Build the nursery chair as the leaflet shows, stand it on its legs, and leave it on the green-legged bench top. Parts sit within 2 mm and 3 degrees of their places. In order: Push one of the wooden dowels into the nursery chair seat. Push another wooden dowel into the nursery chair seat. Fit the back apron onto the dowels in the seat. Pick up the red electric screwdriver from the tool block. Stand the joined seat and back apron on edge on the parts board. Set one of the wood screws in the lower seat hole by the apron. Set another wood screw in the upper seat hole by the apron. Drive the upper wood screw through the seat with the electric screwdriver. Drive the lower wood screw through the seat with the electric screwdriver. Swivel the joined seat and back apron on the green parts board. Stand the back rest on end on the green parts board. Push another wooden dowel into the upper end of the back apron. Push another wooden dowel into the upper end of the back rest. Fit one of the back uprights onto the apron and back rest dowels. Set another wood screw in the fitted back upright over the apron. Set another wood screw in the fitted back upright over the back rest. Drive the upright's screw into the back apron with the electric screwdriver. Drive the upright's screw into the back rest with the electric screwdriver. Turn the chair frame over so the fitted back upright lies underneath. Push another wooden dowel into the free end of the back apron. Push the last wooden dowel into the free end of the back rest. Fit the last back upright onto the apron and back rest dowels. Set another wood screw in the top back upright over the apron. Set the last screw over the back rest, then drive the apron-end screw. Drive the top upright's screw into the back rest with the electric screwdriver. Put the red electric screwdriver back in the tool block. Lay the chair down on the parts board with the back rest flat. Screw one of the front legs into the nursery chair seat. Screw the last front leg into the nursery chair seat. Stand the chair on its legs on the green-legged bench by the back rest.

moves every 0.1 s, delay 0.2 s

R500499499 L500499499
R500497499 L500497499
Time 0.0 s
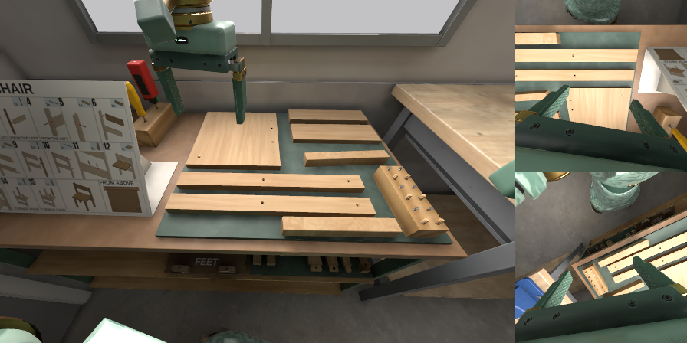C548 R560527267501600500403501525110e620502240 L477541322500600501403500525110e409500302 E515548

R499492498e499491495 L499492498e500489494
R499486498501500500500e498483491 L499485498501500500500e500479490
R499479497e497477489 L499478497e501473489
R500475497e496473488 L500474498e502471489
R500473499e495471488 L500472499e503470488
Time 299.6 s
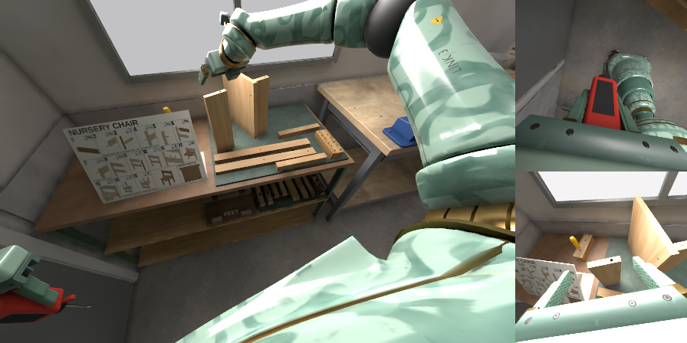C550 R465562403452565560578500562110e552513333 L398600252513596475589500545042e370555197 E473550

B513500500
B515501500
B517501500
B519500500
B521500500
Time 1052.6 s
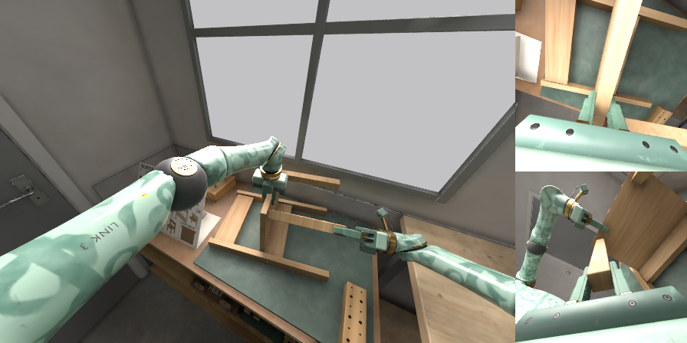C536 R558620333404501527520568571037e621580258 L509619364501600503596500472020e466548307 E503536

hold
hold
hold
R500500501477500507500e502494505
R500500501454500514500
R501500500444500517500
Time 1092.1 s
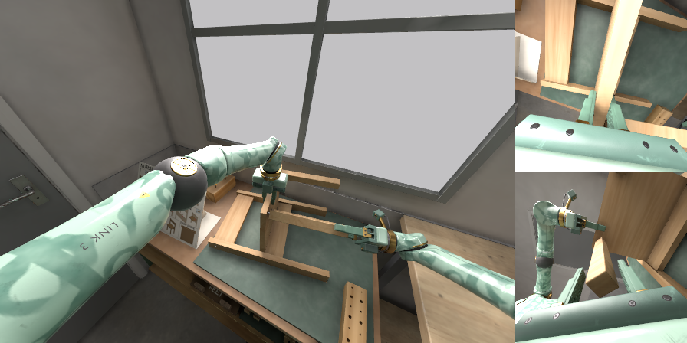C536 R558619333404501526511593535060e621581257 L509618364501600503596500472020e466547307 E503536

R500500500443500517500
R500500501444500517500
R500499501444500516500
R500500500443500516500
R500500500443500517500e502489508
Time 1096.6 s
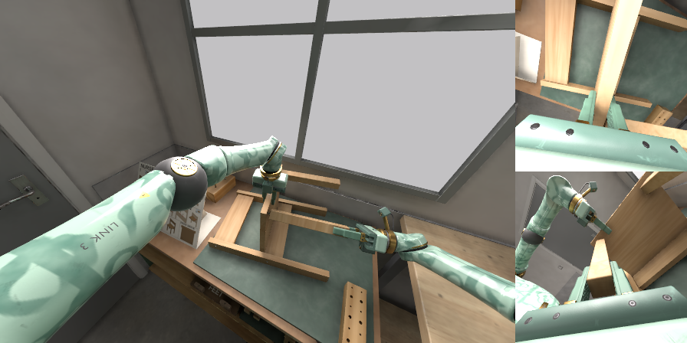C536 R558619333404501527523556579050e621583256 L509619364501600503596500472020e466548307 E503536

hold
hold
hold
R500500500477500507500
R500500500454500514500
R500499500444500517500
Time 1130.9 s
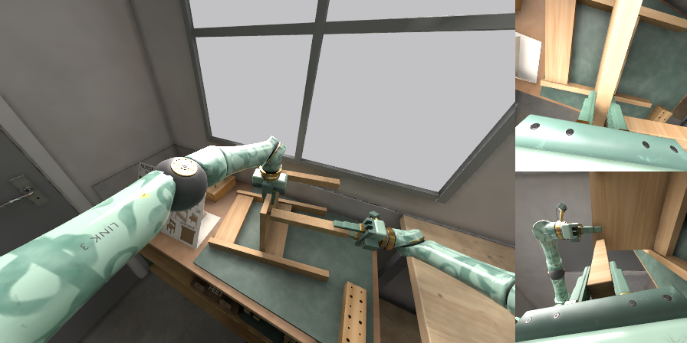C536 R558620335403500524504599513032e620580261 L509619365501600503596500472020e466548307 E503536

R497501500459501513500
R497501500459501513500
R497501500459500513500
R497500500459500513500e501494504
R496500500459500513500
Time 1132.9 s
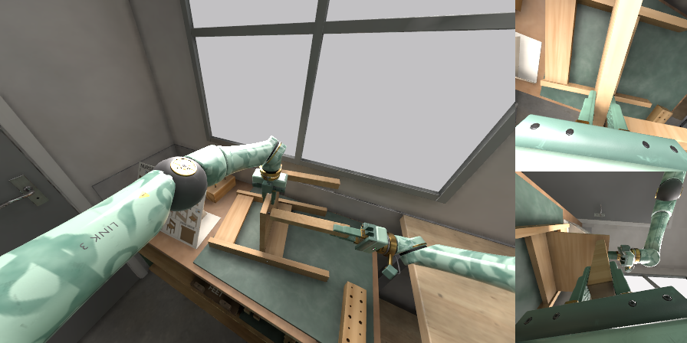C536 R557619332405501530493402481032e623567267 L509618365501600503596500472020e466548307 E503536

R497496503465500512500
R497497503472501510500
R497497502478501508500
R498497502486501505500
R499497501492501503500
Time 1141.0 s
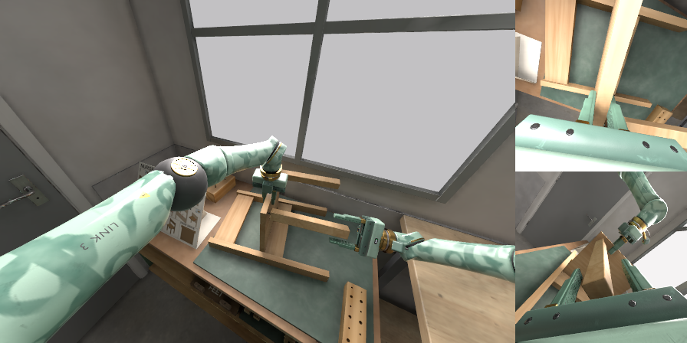C536 R558619333404501527513415550072e621564271 L509619365501600503596500472020e466548307 E503536

hold
hold
R500502500501500501500
R500505500505500502500
R500504500523500496500
R500501500543501488500
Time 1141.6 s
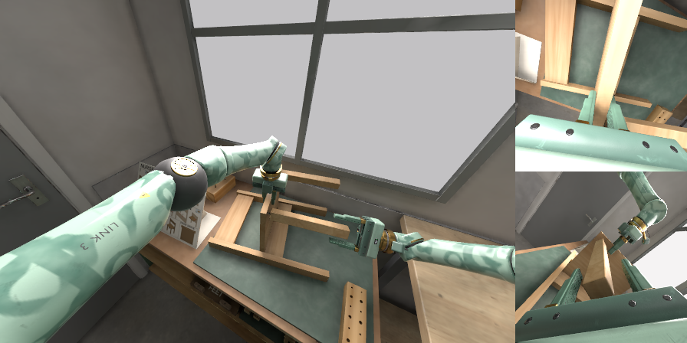C536 R558620333404500527514414550072e621564271 L509619365501600503596500472020e466548307 E503536

R501500499555502483500e503506493
R501500499557502483500
R500500500557502483500
R500500500556502483500
R500499499556501483500
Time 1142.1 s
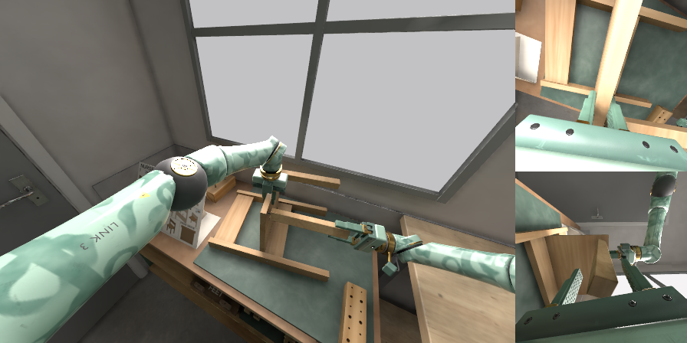C536 R558620333404498527494405470072e621569269 L509618365501600503596500472020e466548307 E503536

R500499499556501483500
R500500500557502483500
R500500500557502483500e500506495
R500500500556502483500
R500500500556501483500
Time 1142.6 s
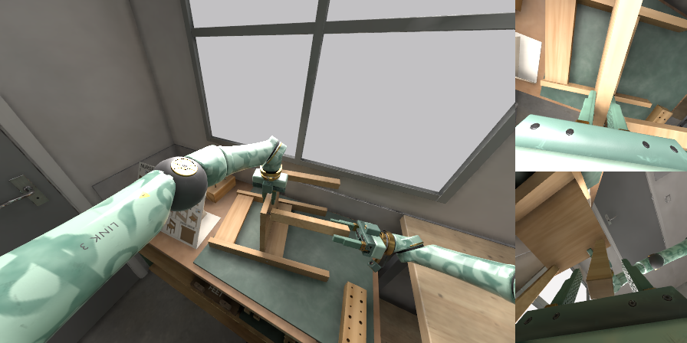C536 R558620333404498527474482405072e621574265 L509618365501600503596500472020e466548307 E503536

R500500499556501483500
R500500500557501483500
R500500500557502483500
R500500500556502483500
R500500499556501483500e499506495
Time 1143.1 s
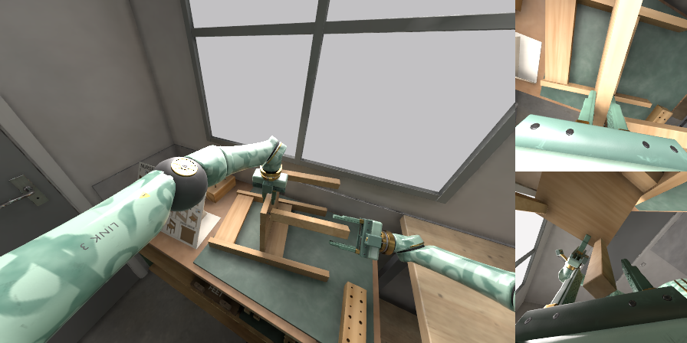C536 R558621333404499526482578439072e621578262 L509619365501600503596500472020e466548307 E503536

R500500499557501483500
R500500500557501484500
R500500500557501484500
R500500500556502483500
R500500499553502484460e499505495
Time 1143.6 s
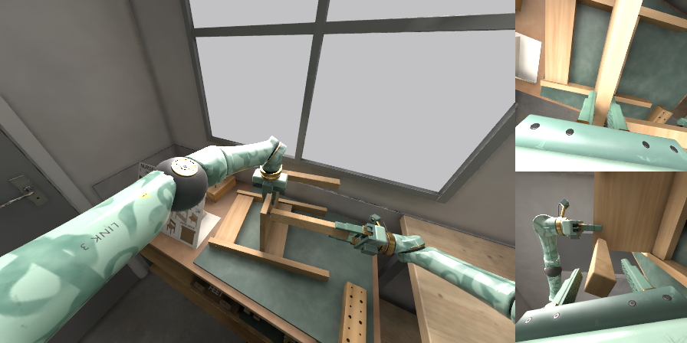C536 R558621333404499527509593537072e620582258 L509619365501600503596500472020e466548307 E503536

R500500499534501490460
R500499500513500496460
R499499500502500500465
hold
R499497500499500499500
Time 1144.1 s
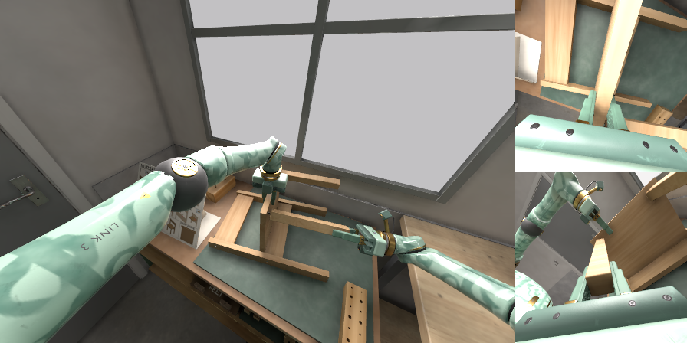C536 R558621333404499527523552582032e619585256 L509619365501600503596500472020e466548307 E503536

R499494500499500498500
hold
hold
hold
R499499500477500507500
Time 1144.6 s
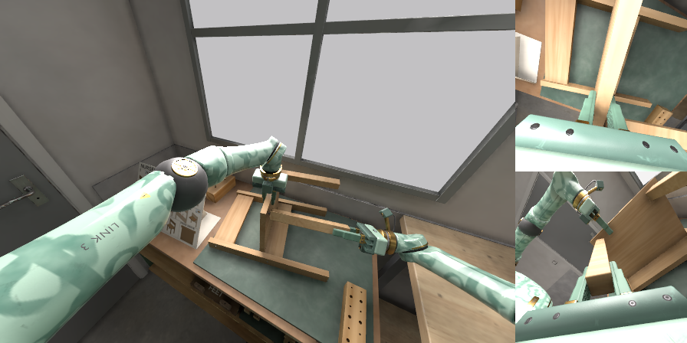C536 R558620333404501528524552582032e621583256 L509619365501600503596500472020e466548307 E503536

R499498500454500514500
R499499501444500517500
R500499501444500517500
R499499501443500517500
R499499500443500516500
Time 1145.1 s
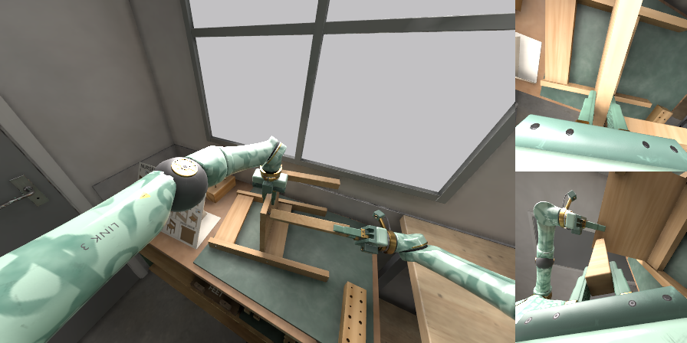C536 R558620333404501527511593535032e621581257 L509619365501600503596500472020e466548307 E503536

R499500500443500516500e503489507
R499500500444500516500
R500500501443500516500
R500500501443500516500
R499500500443500516500
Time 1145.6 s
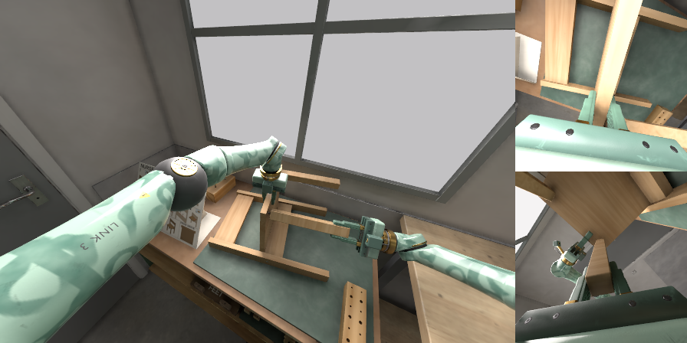C536 R558619333404500527483577438032e622577260 L509619365501600503596500472020e466548307 E503536

R499500500443500516500
R499500500443499516500e500489509
R499500500443499516500
R499500500444499516500
R499500500443499517500
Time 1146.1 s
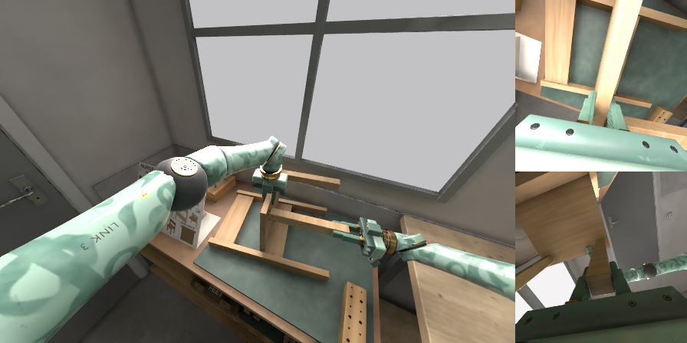C536 R558619333404500527473480406032e622573263 L509619365501600503596500472020e466548307 E503536

R499500500443499517500
R499500499444499517500e498489511
R499499499444499517500
R499499500444499517500
R499499499443499517500
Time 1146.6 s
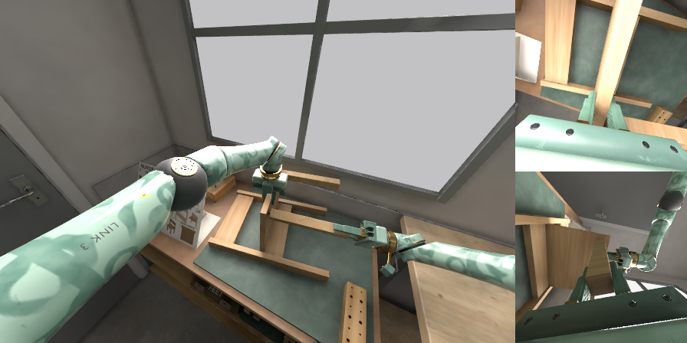C536 R558619333404500528491405471032e622568267 L509619365501600503596500472020e466548307 E503536

R499499499447499517536
R499499499466499511500
hold
hold
R500500500504500499500
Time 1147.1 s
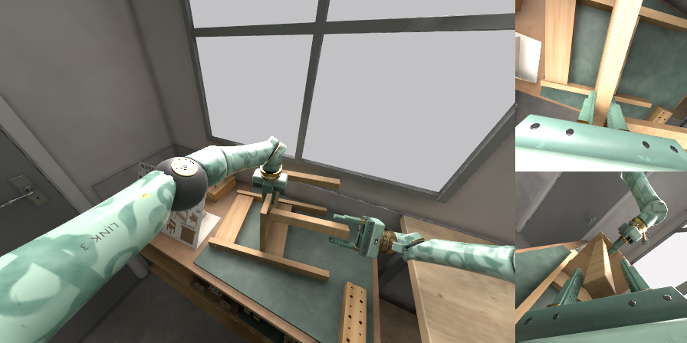C536 R558619333404501527514415550068e621564271 L509619365501600503596500472020e466548307 E503536

R500500500523500493500
R500499500544500487500
R500499499554500483500
R501500499556500483500
R500500500557500483500
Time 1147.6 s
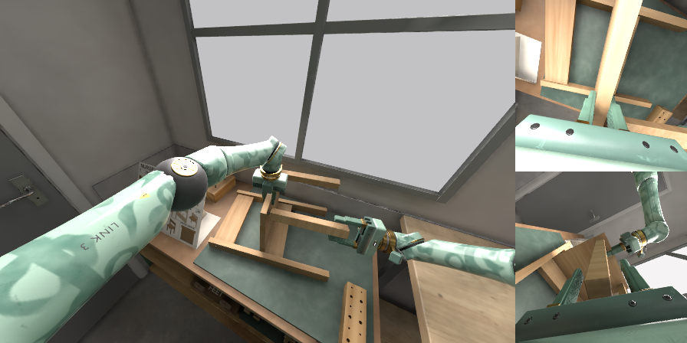C536 R558619333404500527503401511068e621566270 L509619365501600503596500472020e466548307 E503536

R500500500557500483500e501507495
R500500500557500483500
R500500499556500483500
R501500499556500483500
R501499499557500483500
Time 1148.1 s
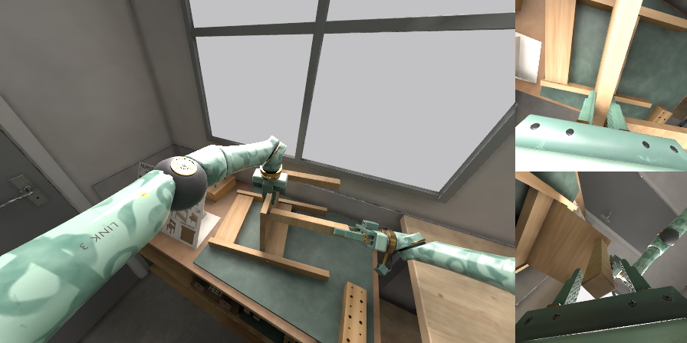C536 R558619333404500527478442421068e622570266 L509618364501600503596500472020e466547307 E503536

R500500500557500483500
R499500500557500483500
R500500500556500483500e499506496
R500500500556500483500
R500500500556500483500
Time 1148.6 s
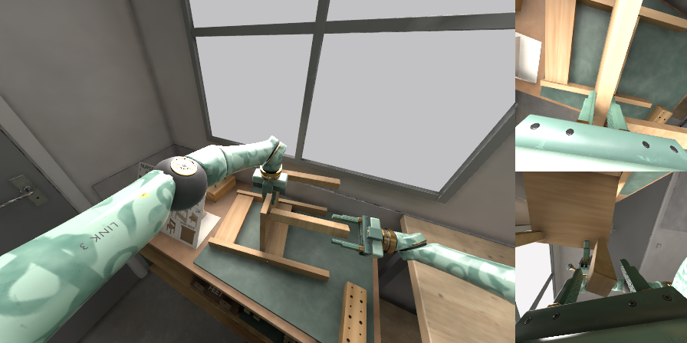C536 R558619333404501527477544414068e622575262 L509618364501600503596500472020e466547307 E503536

R500500499557500483500
R500500499557500483500
R500500500556500483500
R500500500556499484500
R500500500556499484500e498506497
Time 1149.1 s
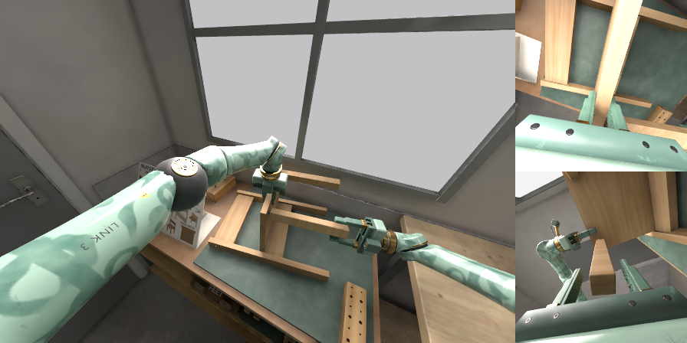C536 R558619333404502527501600496068e622579259 L509619365501600503596500472020e466548307 E503536

R500500499557500483500
R500499500553500484460
R500500500534500490460
R500500500513500497460
R499500499502500500467
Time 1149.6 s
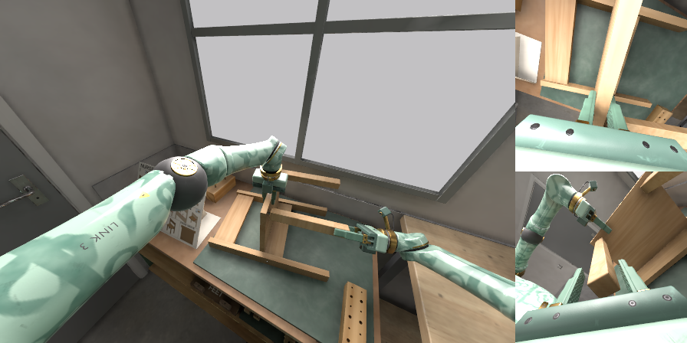C536 R558619333404502527523556579047e621582256 L509618365501600503596500472020e466547307 E503536

hold
hold
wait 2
R500499500477500507500
R500499500454500514500
R500499500444500517500
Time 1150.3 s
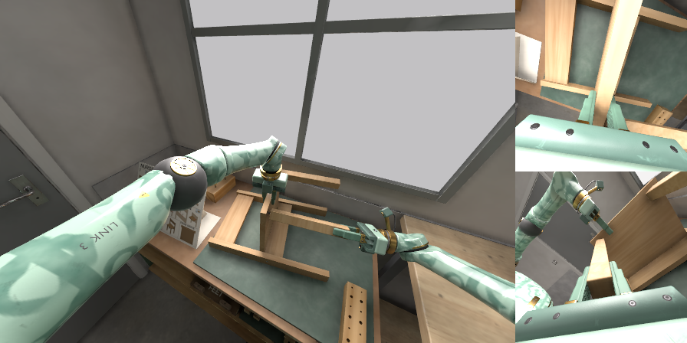C536 R558619333404501527524552582032e621583255 L509618364501600503596500472020e466547307 E503536

R499500500444500517500
R499500500444500516500e502489507
R500499500443500516500
R500499500443500516500
R500500499443500516500
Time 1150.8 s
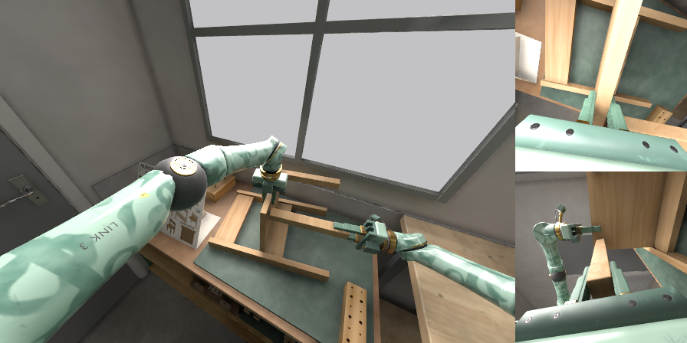C536 R558619333404501527502600505032e621580258 L509618365501600503596500472020e466547307 E503536

R500500499443500516500
R500500500443500516500
R500499500443500516500e502489508
R500499500443499516500
R500499500443499516500
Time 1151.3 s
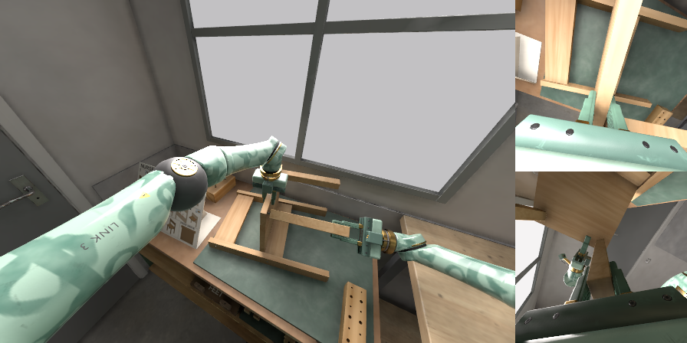C536 R558619333404500527477553418032e622576261 L509619365501600503596500472020e466548307 E503536

R500500499443499516500
R499499499443499516500
R500499499443499516500
R500499500444499516500e499489510
R500499500444499517500
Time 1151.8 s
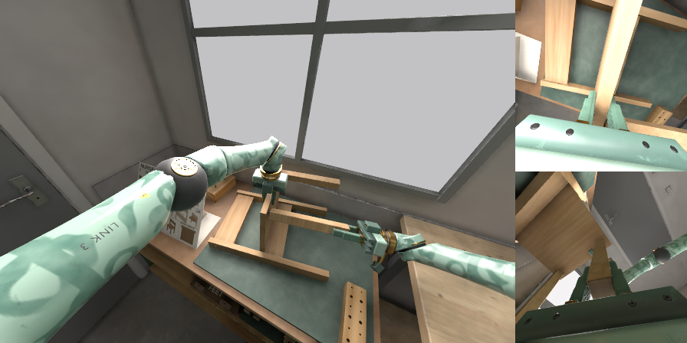C536 R558619333404500528476450417032e622571264 L509619365501600503596500472020e466548307 E503536

R500499500443499517500
R499499500443499517500
R500499500444499517500
R500499500447499517530e496491511
R500499500466499511500
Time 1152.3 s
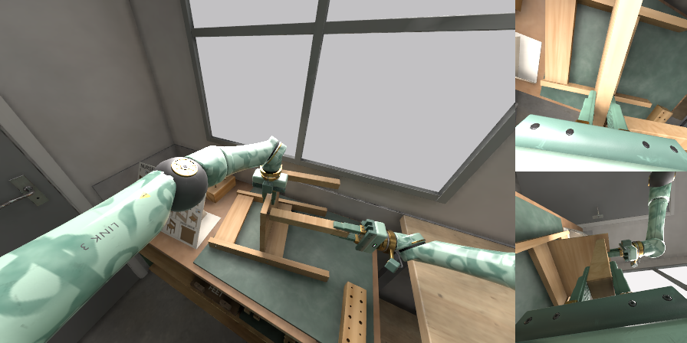C536 R558619333404501528500400502032e622567268 L509619365501600503596500472020e466548307 E503536

hold
hold
R499500499504500499500
R499500499523500493500
R500500499544500487500
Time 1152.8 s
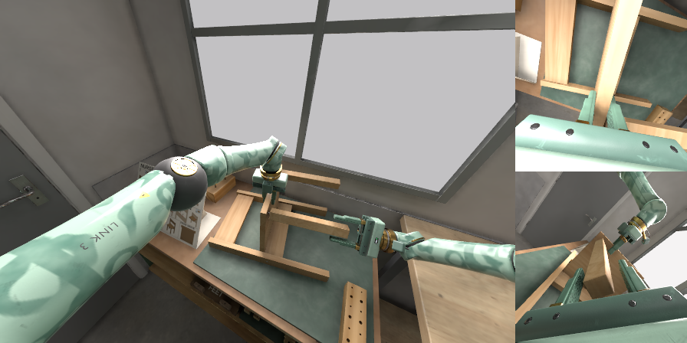C536 R558619333404501527513415550062e621564271 L509618365501600503596500472020e466547307 E503536

R501500499554500484500
R501500500556500483500
R500500500557500483500
R500500499557500483500
R500500499557500483500e501506494
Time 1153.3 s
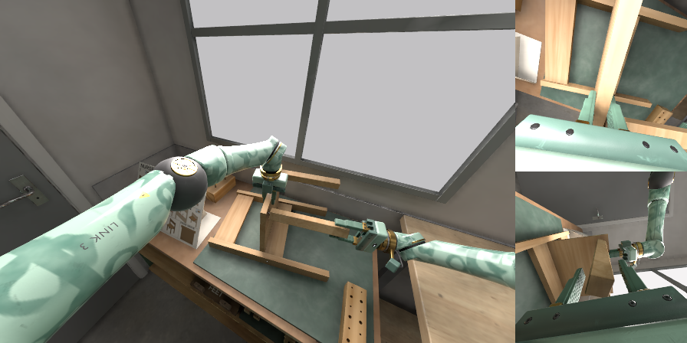C536 R558619333404500527494402481062e622568268 L509618365501600503596500472020e466548307 E503536

R500500500556500483500
R500500500556500483500
R500500499557500483500
R500500499557500483500
R500500500556500483500
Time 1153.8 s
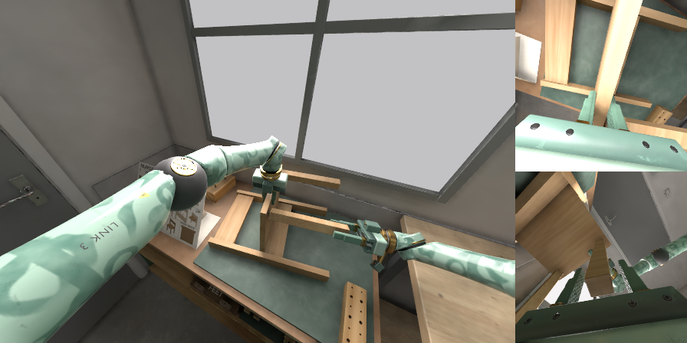C536 R558619333404501527474471408062e622572264 L509618364501600503596500472020e466547307 E503536

R500500500556500483500
R500500500557500483500e499506495
R500499500557500483500
R500499500557500483500
R500500499556500483500
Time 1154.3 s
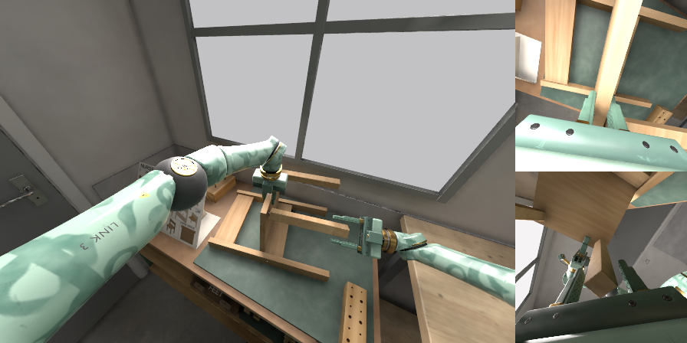C536 R558619333404501526482570431062e622576261 L509619365501600503596500472020e466548307 E503536

R500500499556500484500
R500500500557499484500
R500500500557499483500e498507496
R499500500557500483500
R500500500553500485460
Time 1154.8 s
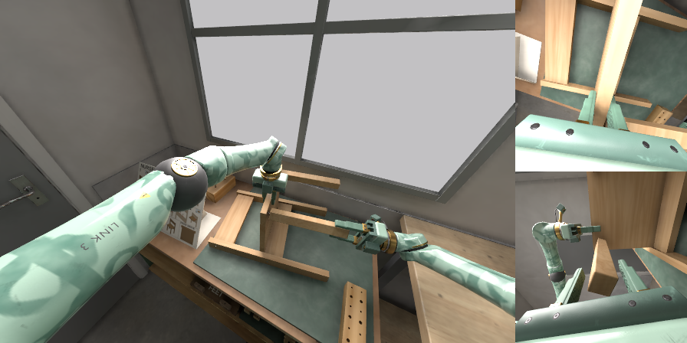C536 R558619333404501527508596526062e621581257 L509619365501600503596500472020e466548307 E503536

R500500499534500490460
R500500499513500496460
hold
hold
hold
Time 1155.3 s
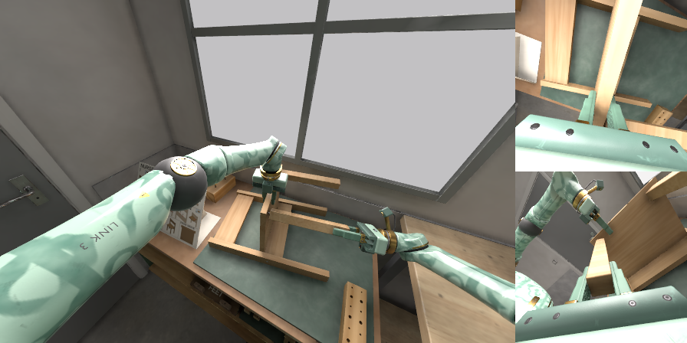C536 R558619333404502527524552582032e621583255 L509618364501600503596500472020e466547307 E503536

hold
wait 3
R500499500477500507500
R500499500454500514500
R500499500444500517500e503489507
R500499500444500516500
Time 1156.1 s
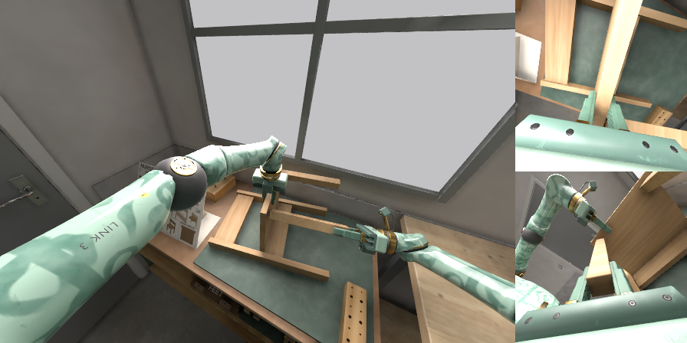C536 R558619333404501527520570569032e621583256 L509618364501600503596500472020e466547307 E503536

R500499500444500516500
R500500500443500516500
R500500500443500516500
R500500500443500516500
R500500500443500516500
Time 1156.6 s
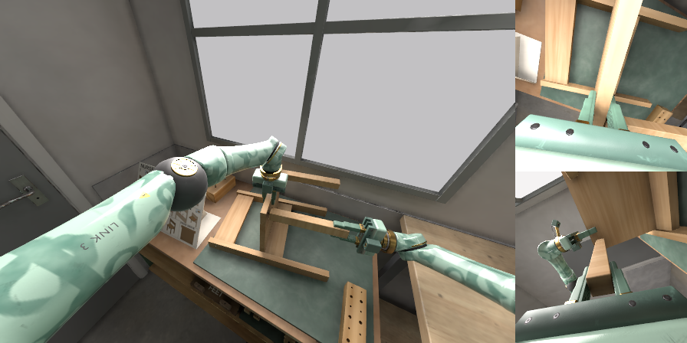C536 R558619333404500526493596474032e622579259 L509619365501600503596500472020e466548307 E503536

R500500500443500516500e502488507
R500500500443500516500
R500500500443499516500
R500500500443499516500
R500500499443499516500
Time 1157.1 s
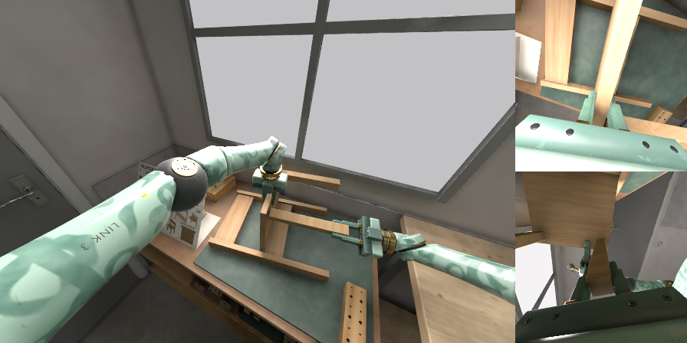C536 R558619333404500527474523406032e622575262 L509619365501600503596500472020e466548307 E503536

R500499499443499516500
R500500499443499516500e500489509
R500500499444499516500
R500499499444499517500
R499499499443499517500
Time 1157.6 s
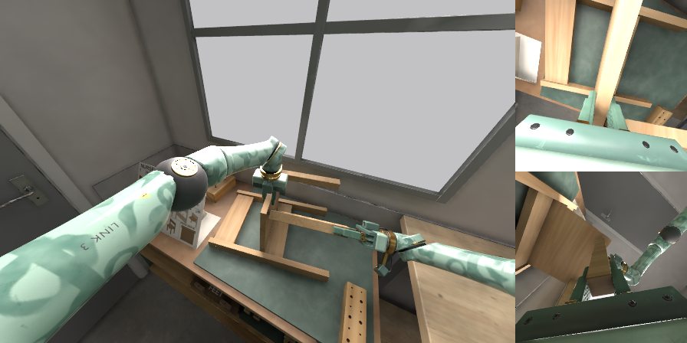C536 R558619333404500528481425436032e622570265 L509619365501600503596500472020e466548307 E503536

R500499499443499517500
R499499499444499517500
R500499500448499516530e496490511
R500499500466499511500
hold
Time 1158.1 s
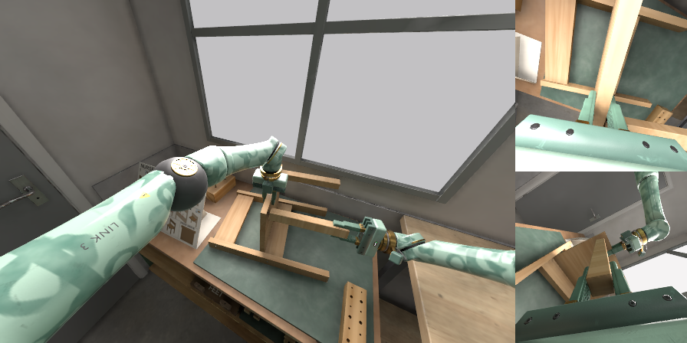C536 R558620333404501528508405532032e622566269 L509619364501600503596500472020e466548307 E503536

R499500499498500501500
R499499499504500499500
R500499499523500493500
R500500500544499487500
R500500500554500483500
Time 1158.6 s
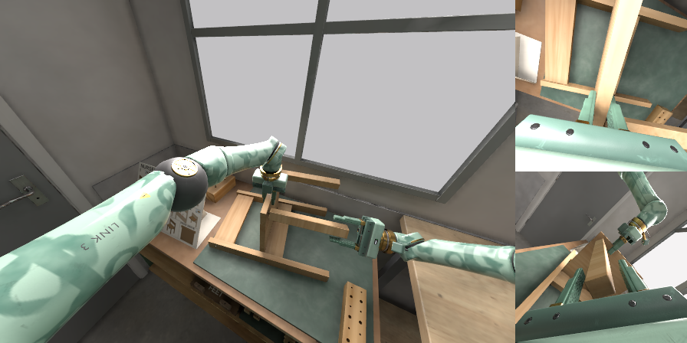C536 R558619333404501528512412546062e621564271 L509619365501600503596500472020e466548307 E503536

R500500500556500483500
R501500499556500483500
R500500499557500483500
R500500500557500483500e501506495
R500500500557500483500
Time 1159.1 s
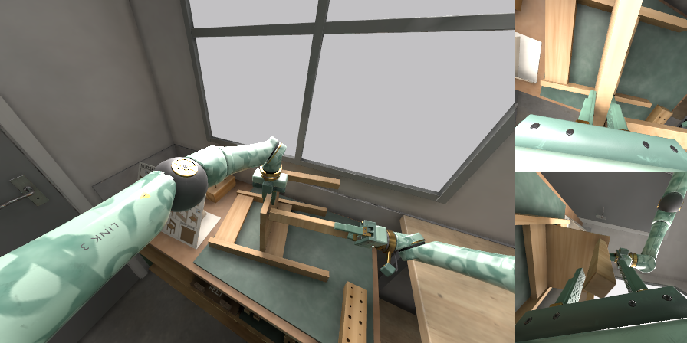C536 R558619333404501527486413452062e622569267 L509619365501600503596500472020e466548307 E503536

R500500500556500483500
R500499499556500483500
R500499499557500483500
R500500500557500483500
R500500500557500483500
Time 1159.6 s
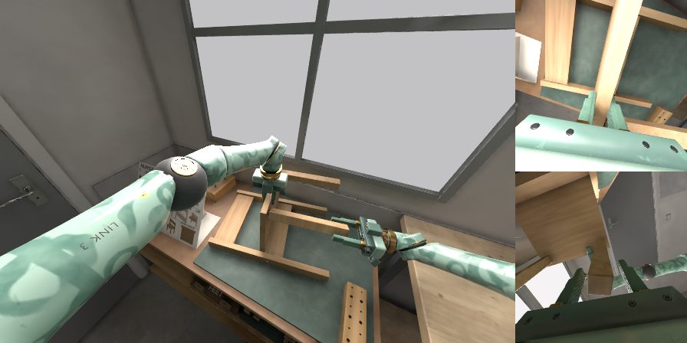C536 R558619333404501527473503404062e623573263 L509618365501600503596500472020e466547307 E503536

R500500500556500483500
R500500499556500483500e499505496
R500500499556500483500
R500500500557500483500
R500500500557500483500
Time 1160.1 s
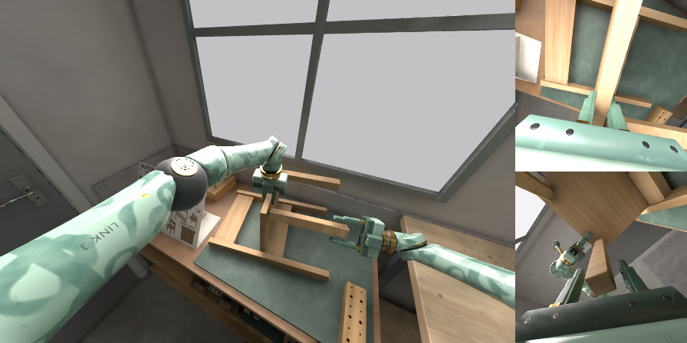C536 R558619333404501527489589456062e622577260 L509619365501600503596500472020e466548307 E503536

R500499500557499483500
R500500499557499483500
R500500500556500484500
R499500500553500485460e498507496
R499500500534500490460
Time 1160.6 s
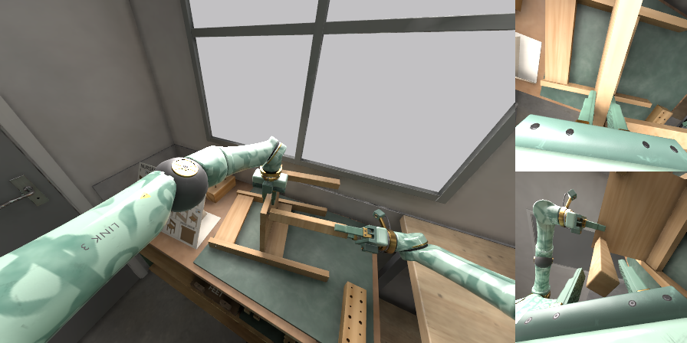C536 R558619333404502527517582554062e621582257 L509619365501600503596500472020e466548307 E503536

R500500500513500496460
R500499499502500500490
R500499499500500500490
R500499499499500500490
hold
hold
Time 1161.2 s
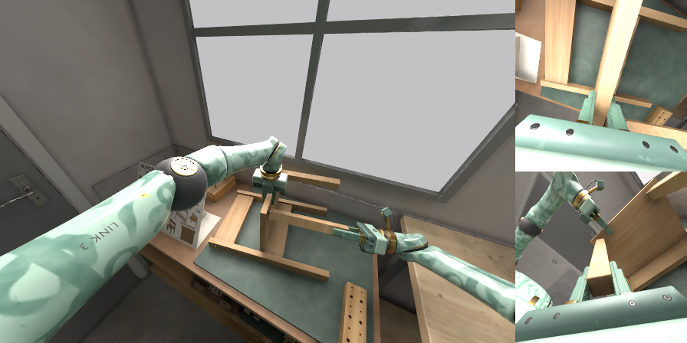C536 R558619333404502527524552582032e621583256 L509619364501600503596500472020e466548307 E503536

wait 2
R500499500477500507500
R500499500454500514500
R500499500444500517500
R500499499443500517500
R500499499443501516500
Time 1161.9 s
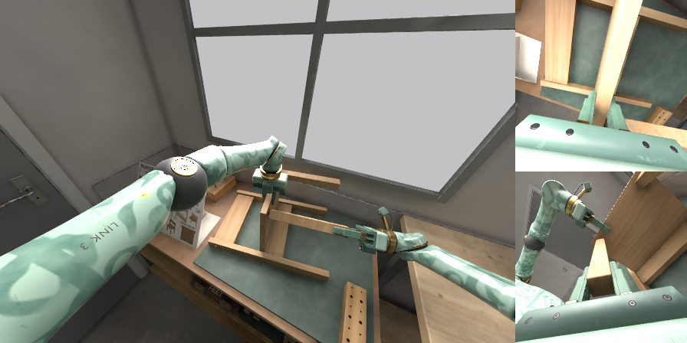C536 R558619333404501527518577561032e621582257 L509619364501600503596500472020e466548307 E503536

R500499499444500516500e503489506
R500500500444500516500
R500500500443500516500
R500500500443500516500
R500500500443500516500
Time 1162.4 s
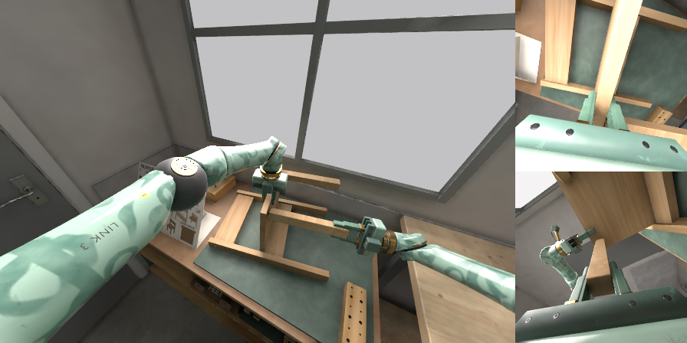C536 R558619333404500526491593465032e622578260 L509619364501600503596500472020e466548307 E503536

R500500500443500516500
R500500499443500516500e502488508
R500499499443499516500
R500499500443499516500
R500500499443499516500
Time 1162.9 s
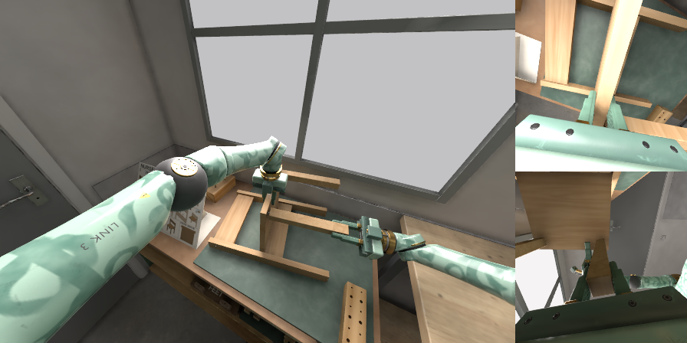C536 R557619333404499527473512405032e622574263 L509619365501600503596500472020e466548307 E503536

R500499499443499516500
R500499499443499516500
R500499499443499517500
R500500499444499517500e498490510
R500499500444499517500
